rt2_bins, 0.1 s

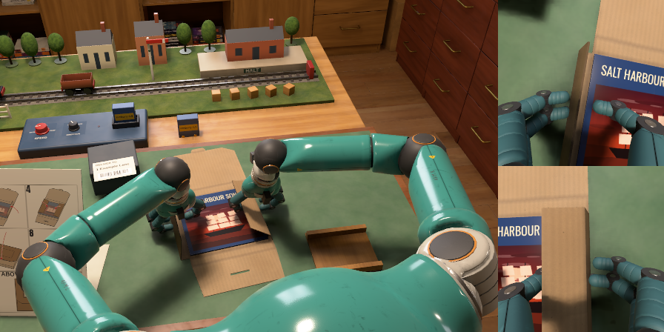R 591 -117 8, 34 3 -94, -4 -100 -5, 28, tips 0 -25 130, 12 23 130, -12 17 127. L 610 68 6, 35 -5 -93, 4 -100 7, 30, tips 0 24 130, 12 -23 131, -12 -22 130. Base. Camera -270 212 920, 72 -26 -65, -35 -94 0

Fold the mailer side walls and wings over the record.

0 128 131 128 128 128 128 197 128 128 128 128 128 128 128 129 128 128 128 128 128 128 128 202 128 128 128 128 128 128 128 127 128 128 128 128
